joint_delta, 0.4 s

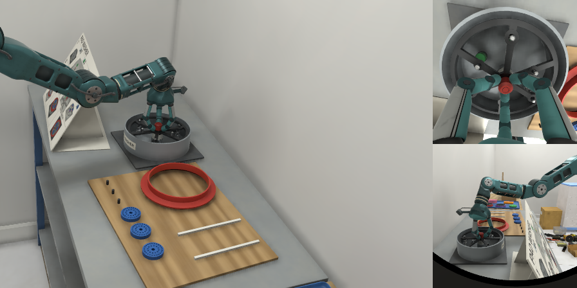R joints -17 51 50 31 -77 123, 633 225 81, 2 -2 -100, -29 -96 2, 21, tips 0 -17 150, 16 9 151, -18 11 151. Torso joints 672. Base. Camera 75 -1301 945, 40 78 -49, 91 -39 13

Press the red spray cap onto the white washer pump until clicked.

R504496583491435546523t500483501i514508501m488506501 B500500500
